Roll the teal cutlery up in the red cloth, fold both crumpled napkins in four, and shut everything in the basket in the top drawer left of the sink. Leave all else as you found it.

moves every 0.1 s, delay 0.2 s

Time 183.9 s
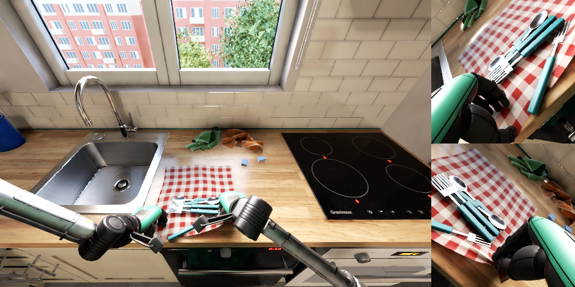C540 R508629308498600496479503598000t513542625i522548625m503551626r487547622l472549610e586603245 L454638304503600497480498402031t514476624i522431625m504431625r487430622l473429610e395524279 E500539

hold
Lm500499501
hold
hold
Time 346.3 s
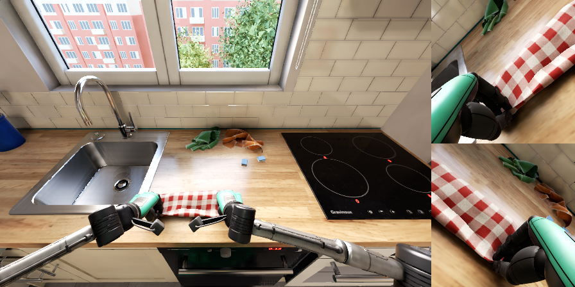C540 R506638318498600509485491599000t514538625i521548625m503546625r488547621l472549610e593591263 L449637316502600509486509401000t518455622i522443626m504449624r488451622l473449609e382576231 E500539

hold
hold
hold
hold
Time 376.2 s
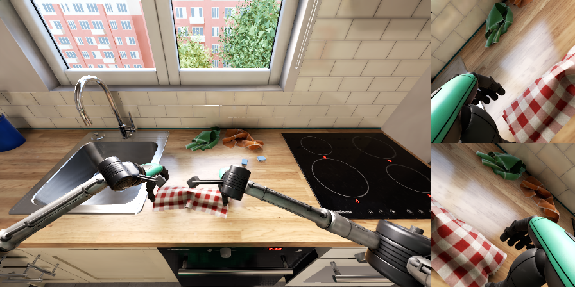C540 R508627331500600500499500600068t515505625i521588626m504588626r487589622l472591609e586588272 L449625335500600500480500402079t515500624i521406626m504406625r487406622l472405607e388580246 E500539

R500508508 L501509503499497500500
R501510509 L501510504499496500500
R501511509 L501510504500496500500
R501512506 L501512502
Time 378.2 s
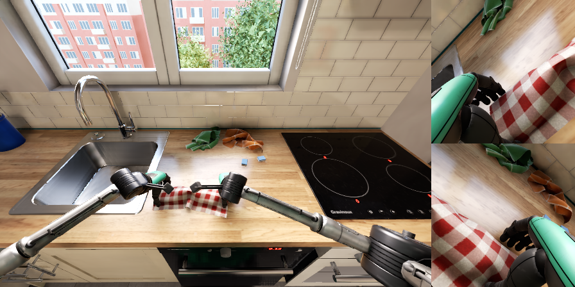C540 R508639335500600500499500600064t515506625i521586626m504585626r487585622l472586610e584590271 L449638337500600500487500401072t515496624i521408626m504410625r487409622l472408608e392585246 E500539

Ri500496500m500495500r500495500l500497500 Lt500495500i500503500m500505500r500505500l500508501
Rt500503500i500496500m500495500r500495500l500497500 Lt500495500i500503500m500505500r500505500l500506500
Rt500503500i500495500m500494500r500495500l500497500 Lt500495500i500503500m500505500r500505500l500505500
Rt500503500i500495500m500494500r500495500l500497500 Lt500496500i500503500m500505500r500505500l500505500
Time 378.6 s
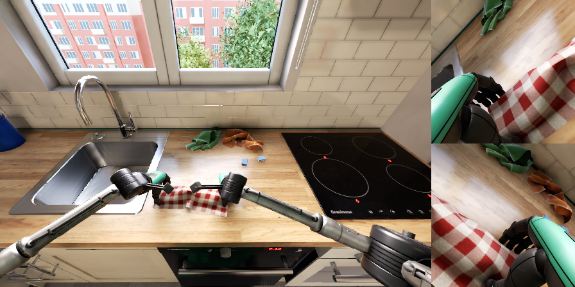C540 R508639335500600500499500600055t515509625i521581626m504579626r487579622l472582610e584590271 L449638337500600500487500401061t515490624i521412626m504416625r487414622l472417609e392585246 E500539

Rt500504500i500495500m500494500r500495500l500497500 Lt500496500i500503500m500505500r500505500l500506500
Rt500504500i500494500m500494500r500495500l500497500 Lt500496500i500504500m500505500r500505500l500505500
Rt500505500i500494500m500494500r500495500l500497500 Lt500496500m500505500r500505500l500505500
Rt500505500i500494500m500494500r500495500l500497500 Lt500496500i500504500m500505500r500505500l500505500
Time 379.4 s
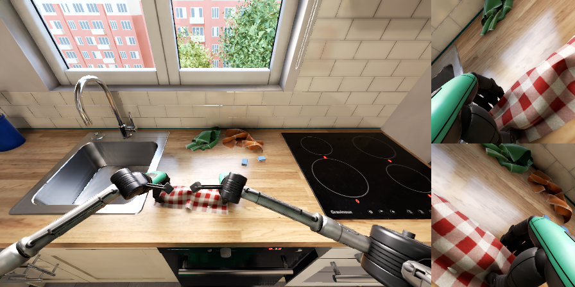C540 R508639335500600500499500600031t515520625i521567626m504564626r487567622l472574610e584590271 L449638337500600500487500401041t515480624i521420626m504428625r487427622l472430609e392585246 E500539

Rt500507499i500493499m500494499r500494500l500495500 Lt500496500i500506500m500505500r500506500l500505500
Rt500507499i500493499m500494499r500494500l500495500 Lt500496500i500507500m500505500r500506500l500505500
Rt500506500i500494500m500494500r500494500l500494500 Lt500496500i500507500m500505500r500506500l500505500
Ri500495500m500495500r500494500l500494500 Lt500496500i500507500m500505500r500506500l500505500
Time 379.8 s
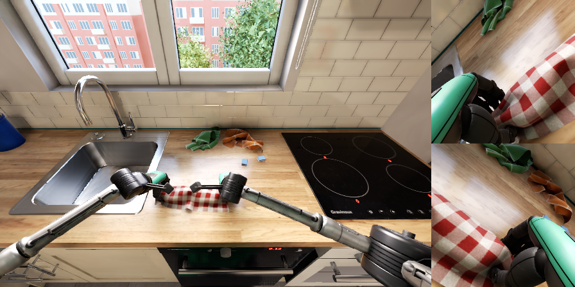C540 R508639335500600500499500600015t515527624i521559626m504556625r487560622l472568610e584590271 L449638337500600500487500401030t515476624i521428626m504434625r487434622l472436609e392585246 E500539

Rt500504500i500494500m500495500r500494500l500494500 Lt500495500i500507500m500505500r500506500l500505500
Rt500506500i500494499m500494500r500494500l500494500 Lt500495500i500507500m500506500r500506500l500505500
Rt500507500i500493499r500494500l500494499 Lt500495500i500507500m500506500r500506500l500505500
Rt500507499l500494499 Lt500495500i500508500m500506500r500506500l500505500
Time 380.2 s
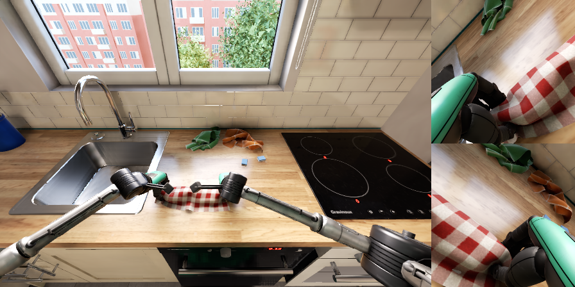C540 R508639335500600500499500600006t515531625i521554626m504551626r487553622l472561610e584590271 L449638337500600500487500401019t515472624i521435626m504440626r487441622l472442609e392585246 E500539

Rt500505499i499497499l500493500 Lt500494500i500508499m500506499r500506499l500505500
Rt501514496i499494498m501495497l500493500 Lt500494500i500509499m500506500r500506499l501505500
Rt502522493i499490496m501493496 Lt500493500i500508499m500506500
Rt502526491i499488495m501492496 Lt500492499i500508498m500506499
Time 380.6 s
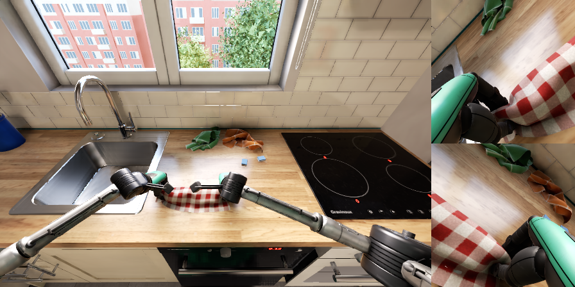C540 R508639335500600500499500600002t515532626i521550626m504549627r487547622l472553609e584590271 L449638337500600500487500401006t515466625i521444626m504447626r487449622l472449609e392585246 E500539

Lt500492498i500506498m500504498
R500501500i497487495 Lt501483495i499509497m501506497
Rt502525491 Lt502476491i498512495m501508496
Lt502474490i498514494
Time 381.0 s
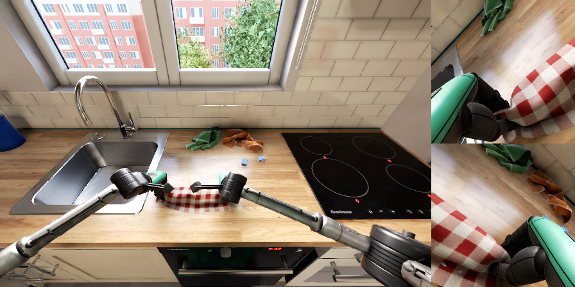C540 R508639336500600500499500600001t516534625i523550626m504549627r487547622l472549609e584590271 L449637337500600500487500401002t515466626i522448626m504449627r487452621l473451609e392585246 E500539

Lm500509495
R500501500
hold
hold
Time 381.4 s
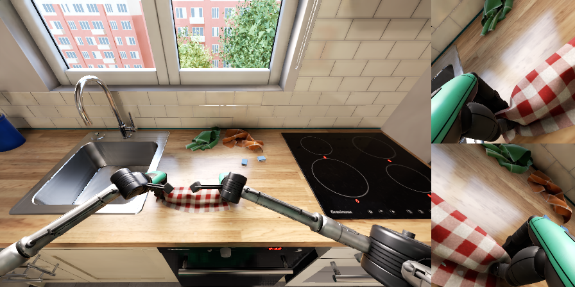C540 R508639336500600500499500600001t515534626i521549625m504549627r487547622l472549609e584590271 L449637337500600500487500401000t515464625i520448626m503449627r487452621l473451609e392585246 E500539

R500501499 L500501500
hold
hold
hold
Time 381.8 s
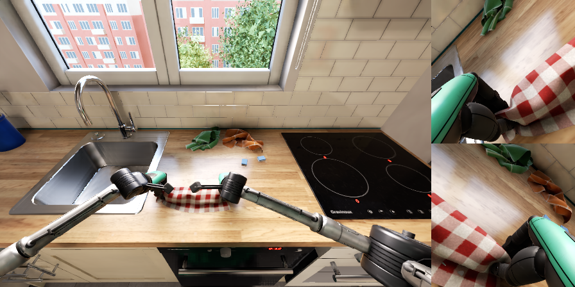C540 R508638335500600500499500600001t515534626i521549625m504549627r487547622l472549609e584590271 L449637337500600500487500401000t515464625i520448626m502450626r487452621l473451609e392585246 E500539

L501500500
hold
R499501499
L500501500
hold
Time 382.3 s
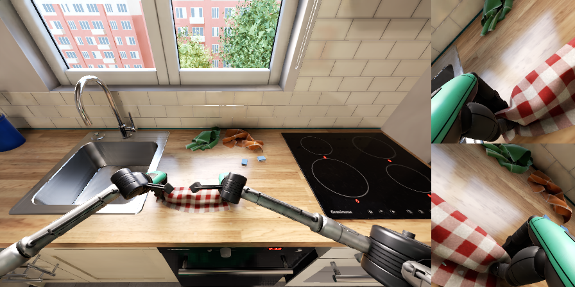C540 R508638335500600500499500600001t515534626i521549625m504549627r487547622l472549609e584590271 L449637337500600500487500401000t515464625i520448626m502450626r487452621l473451609e392586246 E500539

L500501499
hold
hold
R500501499
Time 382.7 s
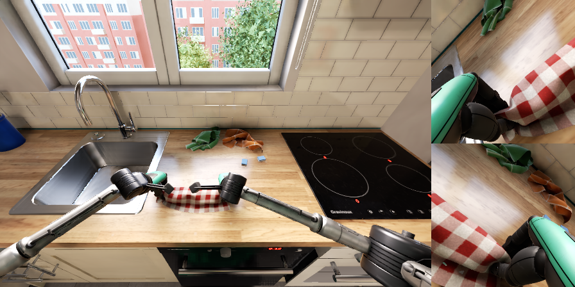C540 R507638335500600500499500600001t515534626i521549625m504549627r487547622l472549609e584591271 L449637337500600500487500401000t515464625i520448626m502450626r487452621l473451609e392586246 E500539

hold
hold
hold
hold
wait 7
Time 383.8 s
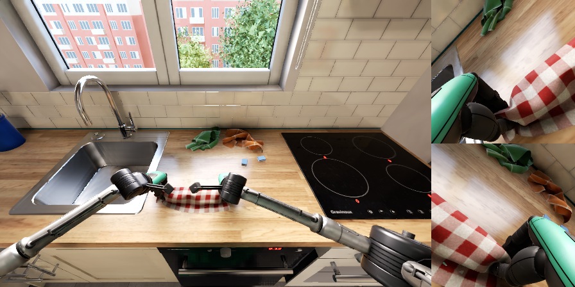C540 R507638335500600500499500600001t515534626i521549625m504549627r487547622l472549609e584591271 L449637337500600500487500401000t515464625i520448626m502450626r487452621l473451609e392586246 E500539

hold
R499499500 L501499500
R499498500 L501497500
R499495500e502496503 L500494500
R500492500 L500492500
R500491500 L500491500
R500491500501499500500 L500491500
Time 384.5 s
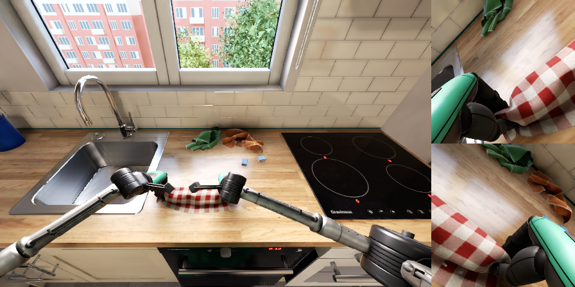C540 R507638335500600500499500600001t515534626i521549625m504549627r487547622l472549609e584590271 L450636337500600500487500401000t515464625i520448626m502450626r487452621l473451609e392585246 E500539

R499491500 L500491500501500500500
R499491500502499500500 L501491500502500500500
R499491499502499500500 L501492499503500500500
R499491500503499500500 L501491499503501500500
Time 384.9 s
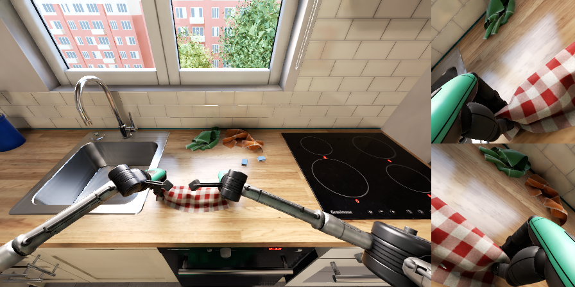C540 R507635335500600501499499600001t515534626i521549625m504549627r487547622l472549609e585589272 L450633337500600500487500401000t515464625i520448626m502450626r487452621l473451609e391584246 E500539

R499491500503499500500 L501491499503501500500
R499492500503499500500 L501491500503500499500
R499492500503499500500 L501492500
R499492499503499500500 L501492500502500500500
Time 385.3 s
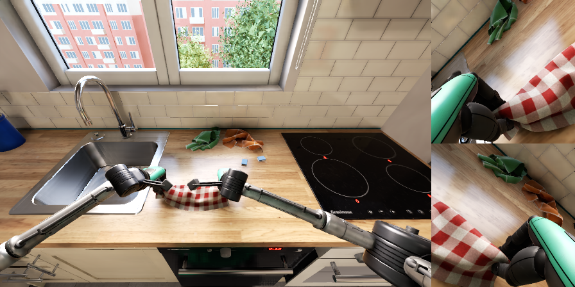C540 R507631335500600504497496600001t515534626i521549625m504549627r487547622l472549609e585589272 L450630337500600504486504401000t515464625i520448626m502450626r487452621l473451609e390583246 E500539

R500493499502499500500 L501493499502500500500
R500494499 L501494499502500500500
R500497500501500500500
hold
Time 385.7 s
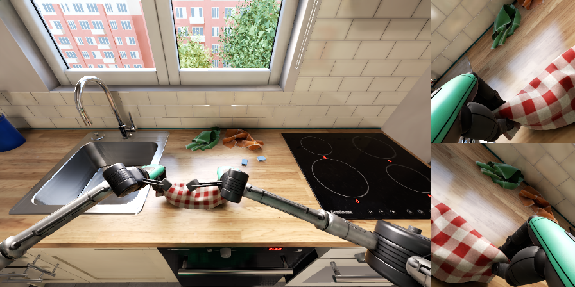C540 R506628335500600508496492600001t515534626i521549625m504549627r487547622l472549609e586588272 L451627337501600507487507401000t515464625i520448626m502450626r487452621l473451609e390583245 E500539

hold
R500499500
hold
hold
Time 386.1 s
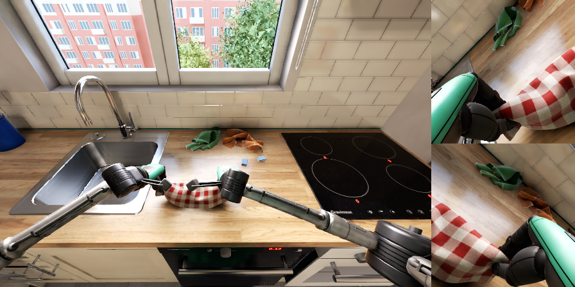C540 R506627335500600509496491599001t515534626i521549625m504549627r487547622l472549609e586588272 L451626337501600508487508401000t515464625i520448626m502450626r487452621l473451609e390583245 E500539

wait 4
R500498501 L500498501501500500500
R500496502501499500500 L500495502
R501492504503499501500 L500492503503500499500
R502490505504499501500 L499490505504500499500
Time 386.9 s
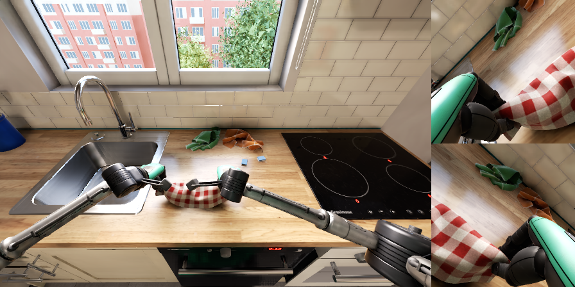C540 R506627335500600509496491599001t515534626i521549625m504549627r487547622l472549609e586588272 L451626337501600509487509401000t515464625i520448626m502450626r487452621l473451609e390583245 E500539

R501488508504498500500 L499488507504500499500
R501487511505498500500 L499487510505500499500
R501488514505498501500 L499488513506500499500
R502490516506498501500 L499490515507500499500
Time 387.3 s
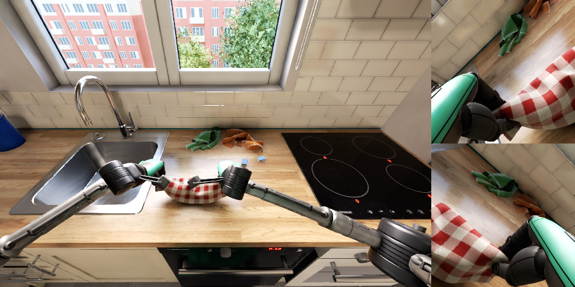C540 R506623338499599514493486599001t515534626i521549625m504549627r487547622l472549609e587587273 L450621340502599514487514402000t515464625i520448626m502450626r487452621l473451609e389582245 E500539

R501492519506499501500 L499492518507500499500
R501494520507499500500e500495506 L500494519506500499500
R501496521506499500500 L500496520506500499500e505502508
R501497522506499501500 L499497520506500499500
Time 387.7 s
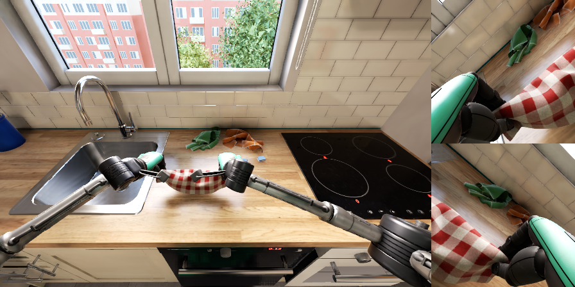C540 R507619346498597522492478597001t515534626i521549625m504549627r487547622l472549609e588586274 L450618347503597523487523404000t515464625i520448626m502450626r487452621l473451609e390583246 E500539

R500497522506499501500 L499497521507500499500
R500498521507499501500 L500498520506500499500
R500498521507499501500 L500499520506500499500
R500498522507499501500 L500498520507500499500
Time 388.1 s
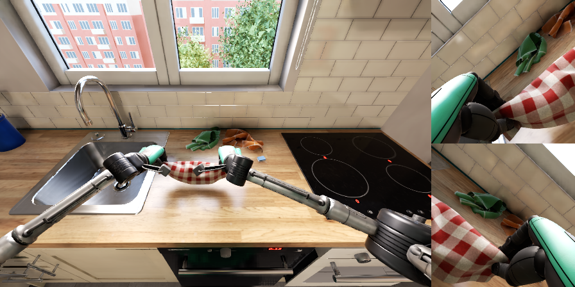C540 R507618355497595530490470595001t515534626i521549625m504549627r487547622l472549609e587584276 L450617355504595531487531406000t515464625i520448626m502450626r487452621l473451609e392584249 E500539

R500499522507499501500 L500500520507500499500
R501500522506500501500 L500500521507500499500
R501501521506500501500 L500502521507500499500
R500501521507500501500 L500502521507500499500
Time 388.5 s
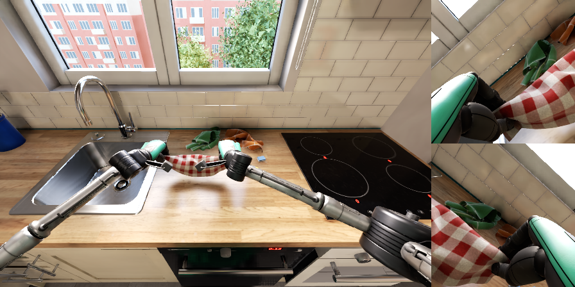C540 R507618364495592539489461591001t515534626i521549625m504549627r487547622l472549609e585584277 L450616364506592539488539409000t515464625i520448626m502450626r487452621l473451609e396587252 E500539

R500502521507500501500e493500505 L500502521506500499500
R500503521507500501500 L500502521506499499500
R500502521506500500500 L500502520507499500500
R500502519506500500500 L500502518507500500500
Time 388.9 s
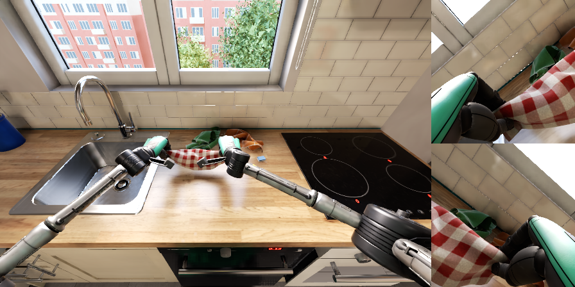C540 R507618373494588547490453588001t515534626i521549625m504549627r487547622l472549609e582584278 L450617373507588547488547413000t515464625i520448626m502450626r487452621l473451609e400589255 E500539

R500501516505500501500 L500502516505500499500
R501502513504500501500m501491495 L500502513504500499500
R500500509503500501500 L500500509
R500500506503500500500 L499500505502500500500
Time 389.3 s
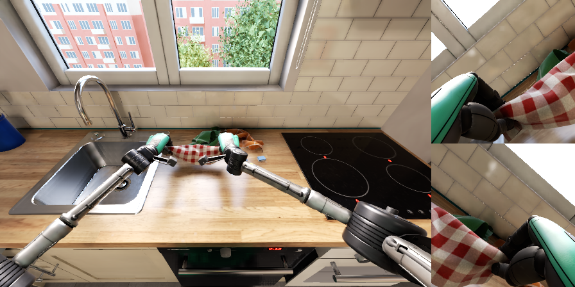C540 R507619381494585553490447584001t515534626i521549625m504549627r487547622l472549609e578585280 L450618381507584553489554416000t515464625i520448626m502450626r487452621l473451609e405591258 E500539

L500499502
hold
L500499500
R500499500
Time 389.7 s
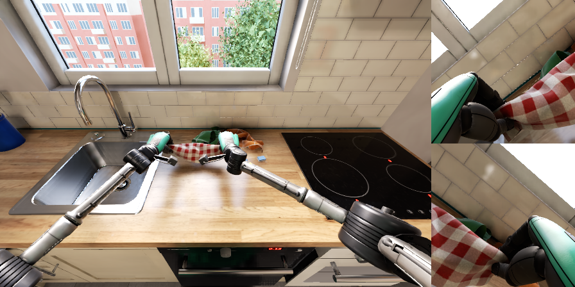C540 R507619383494583556490444582001t515534626i521549625m504549627r487547622l472549609e577585280 L450618383507583555489556418000t515464625i520448626m502450626r487452621l473451609e407592259 E500539

hold
hold
hold
hold
hold
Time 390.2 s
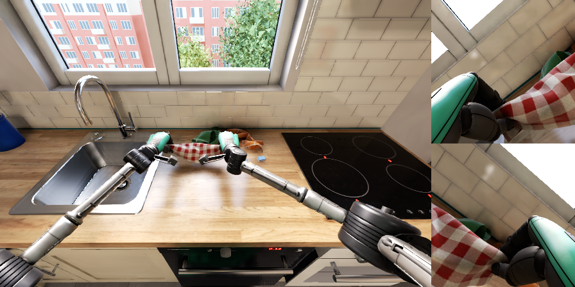C540 R507619384494583556490444582001t515534626i521549625m504549627r487547622l472549609e577585280 L450618383507583555489556418000t515464625i520448626m502450626r487452621l473451609e407592259 E500539

R500499499
hold
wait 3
R501500501 L500501501501500500500
R501502502 L500503502
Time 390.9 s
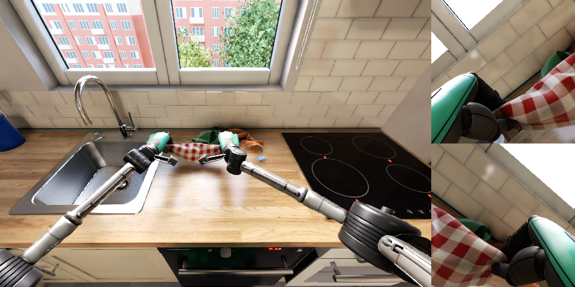C540 R507619383494583556490444582001t515534626i521549625m504549627r487547622l472549609e577585280 L450618383507583555489556418000t515464625i520448626m502450626r487452621l473451609e407592259 E500539

R500504504501500500500 L500505504501500500500
R499507505502500500500 L499506505502500499500
R500508506502500501500 L499507506
R500508505502500501500 L500508505502500500500
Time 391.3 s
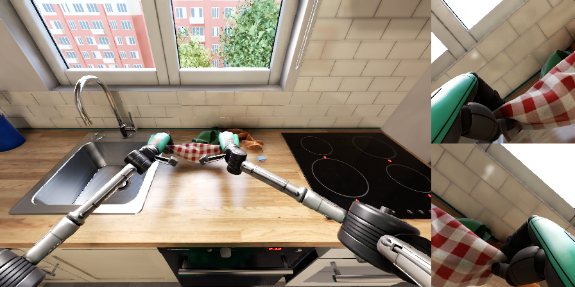C540 R507620384494583556490444582001t515534626i521549625m504549627r487547622l472549609e576585280 L450619384507582556489557418000t515464625i520448626m502450626r487452621l473451609e408593259 E500539

R501508502 L500508502502500500500
R500508498 L500509497
R500508495 L500508495
R500508493 L500507494
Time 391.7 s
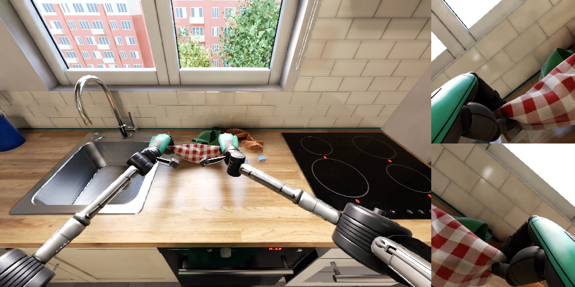C540 R507624386493581558491442581001t515534626i521549625m504549627r487547622l472549609e574587280 L449623386508581558489559420000t515464625i520448626m502450626r487452621l473451609e411594260 E500539

R500508493e502502497 L500508493
R500508493e503501498 L500508492
R500507492 L500507492
R501507491499500500500 L500507491499500500500
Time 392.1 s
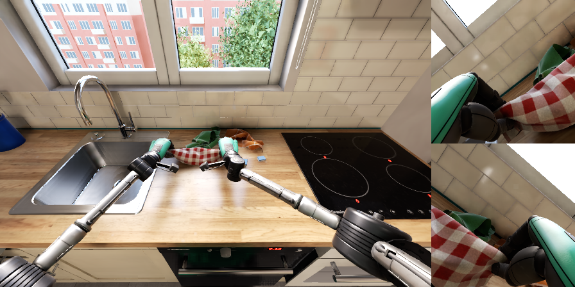C540 R507627384493581558491442581001t515534626i521549625m504549627r487547622l472549609e574588279 L449626384508581558489559420000t515464625i520448626m502450626r487452621l473451609e412596257 E500539

R501506491 L500505491
R500506491498500500500 L500506490498500500500
R500506491 L500505491498500501500
R500506491498500499500 L500506491498500501500
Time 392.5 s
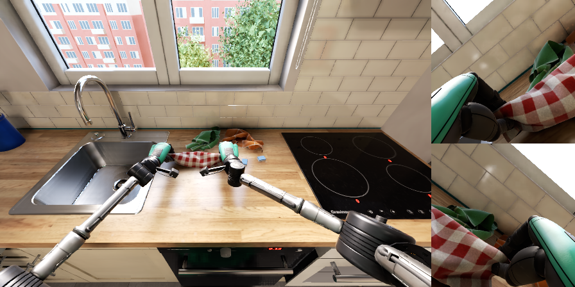C540 R507630381493582557491442581001t515534626i521549625m504549627r487547622l472549609e575589277 L449629380508581558489558419000t515464625i520448626m502450626r487452621l473451609e412598254 E500539

R500506491497500499500 L500507491498500500500
R500506491496500500500 L500506491497500500500
R500506492496500500500 L500506492496500501500e492495499
R501506492496500499500 L500506492495500501500
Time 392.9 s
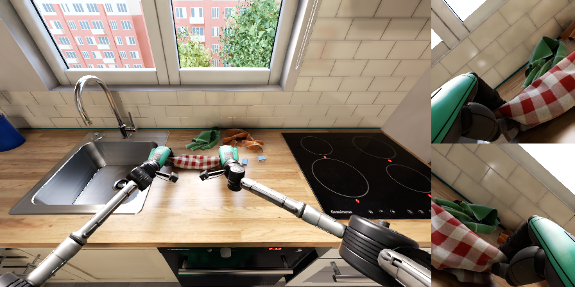C540 R507633377494583555491445583001t515534626i521549625m504549627r487547622l472549609e576590276 L449632377507583555489556418000t515464625i520448626m502450626r487452621l473451609e411598252 E500539

R500505494497500499500 L499504494
R501504496498500500500 L500503496498500500500
R500502498
R500500499499500500500 L500500499499500500500
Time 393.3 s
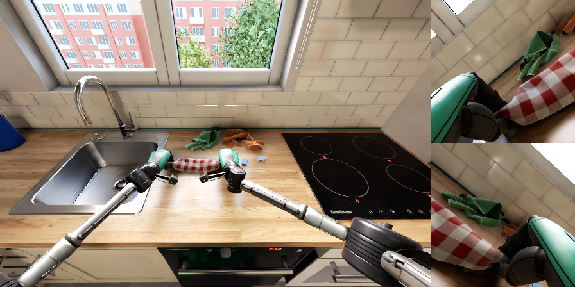C540 R507635374494586551490449586001t515534626i521549625m504549627r487547622l472549609e577590275 L449634374507586551489551415000t515464625i520448626m502450626r487452621l473451609e408597251 E500539

hold
hold
L500500500
hold
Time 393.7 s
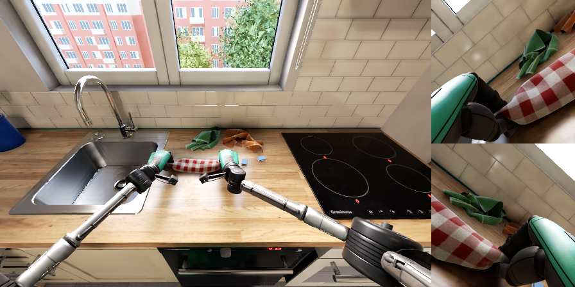C540 R507636374494587549490450586001t515534626i521549625m504549627r487547622l472549609e577590275 L449635373507586550489550414000t515464625i520448626m502450626r487452621l473451609e407596251 E500539

hold
hold
hold
hold
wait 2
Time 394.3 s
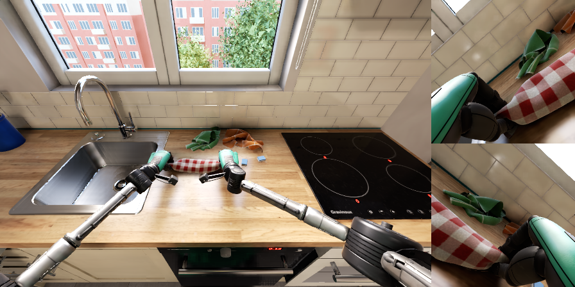C540 R507636374494587549490450586001t515534626i521549625m504549627r487547622l472549609e577590275 L449635373507586550489550414000t515464625i520448626m502450626r487452621l473451609e408596251 E500539

Rt502522492i499491496m501495496r500503500l500503501 Lt502480492i501510496m502505497r500497501l498497501
Rt501506497i500506501m500508499r499511501l498513502 Lt501497498i502494501m501490500r499487502l496484502
Rt500488499i500523502m500521499r499529502l499525501 Lt500518500i501477501m501477500r499472502l498471501
Rt500482499i500525501m500524500r499526500l501525499 Lt500527500i500473500m501468501r500472500l501470499
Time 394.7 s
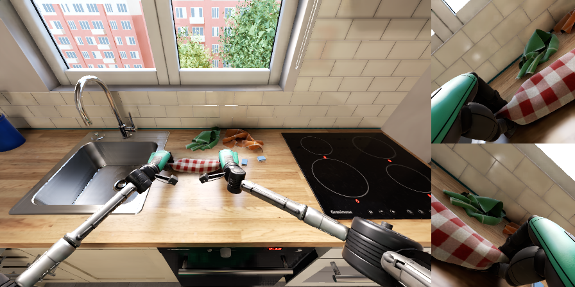C540 R507636374494587549490450586001t515534625i521549625m504550627r487549622l472551610e577590275 L449635373507586550489550414001t515464625i521448626m503448627r487451622l472449610e408596251 E500539

Rt500480500i500523498m501516499r501518499 Li499480499m501477499r501483499
Rt500490500i500512498m500510499r501507498l502509499 Li500488498m501489498r501491498l502490498
Ri500505499 Lt500510499r501494499
Lt500510499
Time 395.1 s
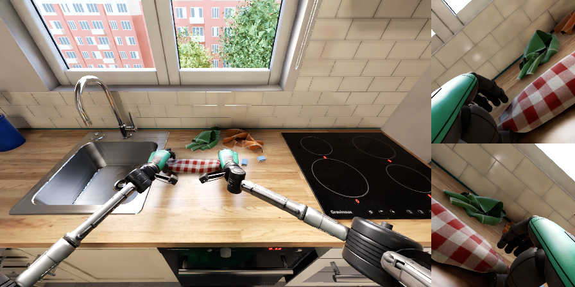C540 R507636374494587549490450586042t515517624i521575626m504574626r487577622l472577609e577590275 L449634373507586550489551414048t515483625i521421626m504418626r487422622l471418610e407596251 E500539

Rm500501500 Lt500511499i500499500
hold
Lt500510500
Lt500510501
